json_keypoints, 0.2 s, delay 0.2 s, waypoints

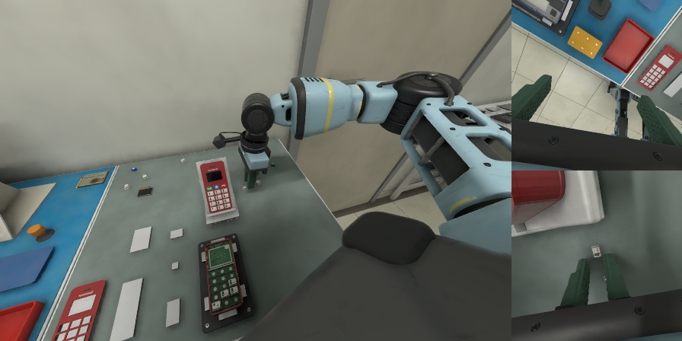R 514 -232 32, 3 12 -99, 96 -29 0, 20. L 417 365 213, 0 0 -100, 0 -100 0, 110. Base. Head -35 43. Camera 215 -47 403, 60 -42 -68, -57 -82 0
{"right": {"points": [510.3, -245.8, 151.3, 495.0, -226.3, 32.2, 532.9, -237.6, 32.1]}, "left": {"points": [416.9, 364.5, 333.1, 417.0, 299.5, 213.1, 416.9, 429.5, 213.1]}, "base": [0.0, 0.0, 0.000], "head": [-0.609, 0.751]}

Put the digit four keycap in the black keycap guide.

{"right": {"points": [511.7, -245.2, 150.1, 497.1, -225.7, 31.0, 534.1, -236.8, 30.9]}, "left": {"points": [416.8, 364.5, 333.1, 416.9, 299.5, 213.2, 416.8, 429.5, 213.1]}, "base": [0.5, -0.6, 0.000]}
